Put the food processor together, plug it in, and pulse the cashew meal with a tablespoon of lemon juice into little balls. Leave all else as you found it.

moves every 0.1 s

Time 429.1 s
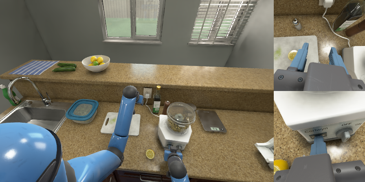C538 R554689343514564575598500482000e553659220 L503641400519582554594500467052e472645310 E525538

hold
hold
hold
R499500498
R499500495
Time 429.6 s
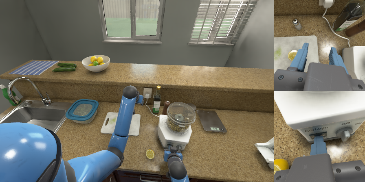C538 R554689342514564575598500483000e553659219 L503641400519582554594500467052e472645310 E525538

R499500495
R500500498
R501499504
R501499507
R501500505
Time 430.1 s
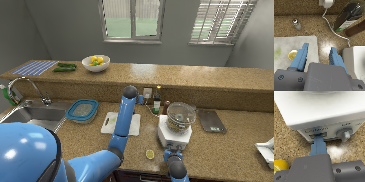C538 R554689343514564575598500482000e553659219 L503641400519582554594500467052e472645310 E525538

hold
hold
hold
hold
hold
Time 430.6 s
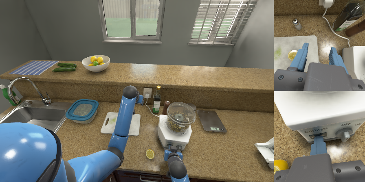C538 R554689343514564575598500482000e553659220 L503641400519582554594500467052e472645310 E525538

hold
hold
hold
hold
R499500498
